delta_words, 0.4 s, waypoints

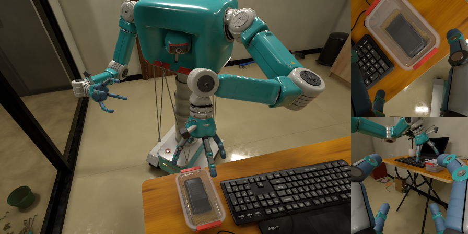R -266 441 618, 86 -12 -49, -26 74 -63, 105, tips 0 -59 123, 59 0 123, 0 59 123, -59 0 123. L 48 451 317, -3 90 -43, -97 -13 -20, 126, tips 0 73 123, 96 0 109, 0 -73 123, -95 0 110. Camera 565, -3 67 74, 100 4 0

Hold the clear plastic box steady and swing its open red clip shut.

R right 0 close 1t500500500i500500500m500500500r499500500 L right 20 up 28 away 44 tipnear 7 tipleft 3t500500500i500500500m500500500r498500498
